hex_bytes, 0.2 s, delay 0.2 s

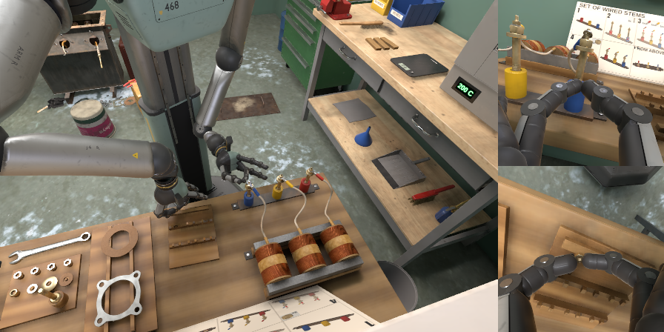R -207 734 426, 0 100 -1, 74 1 67, 4, tips 0 -13 128, 23 90 138, 0 9 130, -23 94 136. L -8 699 524, 42 -19 -89, -91 -10 -41, 0, tips 0 9 143, 23 -90 138, 0 -5 147, -23 -90 138. Base. Camera 762, 2 77 64, 100 -3 0

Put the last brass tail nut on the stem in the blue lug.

7E081F6BC7F57FA5AFFFF8008207FA8007F680B8007F17F58007E58177FB7FA83A800800800FF6800800800800800800800800800800800800800800800
